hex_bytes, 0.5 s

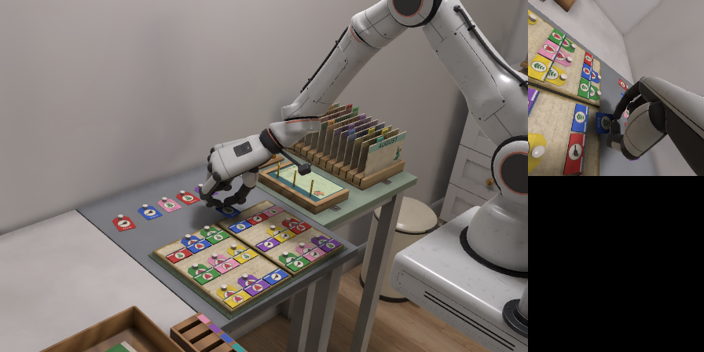R -31 789 1273, -21 96 18, -92 -13 -37, 0, tips 24 52 155, 28 79 157, 9 64 89, -14 61 80, -31 59 72. Base. Camera 825, 5 48 88, 100 -9 0

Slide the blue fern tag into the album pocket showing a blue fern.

85480186A8007FF7E6FFF800800800800800800800800800800800800800800800800800800
